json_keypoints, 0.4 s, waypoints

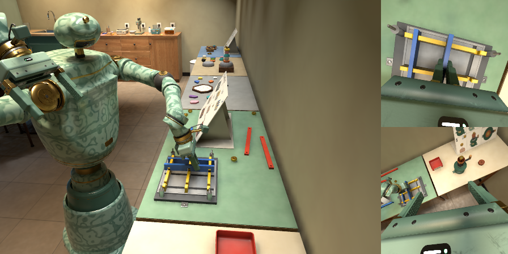R 395 -448 441, 68 -2 -73, -1 -100 2, 110. L 602 -72 60, 35 7 -93, 22 -98 1, 9. Base. Camera 850 -872 652, -29 85 -45, 95 31 -2
{"right": {"points": [313.6, -445.7, 528.8, 396.0, -383.2, 439.8, 394.6, -513.2, 442.2]}, "left": {"points": [559.2, -80.9, 172.4, 604.7, -86.5, 60.5, 598.4, -58.0, 60.3]}, "base": [0.0, 0.0, 0.000]}

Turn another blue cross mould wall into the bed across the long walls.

{"right": {"points": [313.4, -445.7, 528.7, 395.9, -383.2, 439.7, 394.5, -513.2, 442.1]}, "left": {"points": [558.5, -81.3, 162.7, 603.8, -82.3, 51.1, 599.6, -62.4, 51.0]}, "base": [-0.3, 0.4, 0.000]}
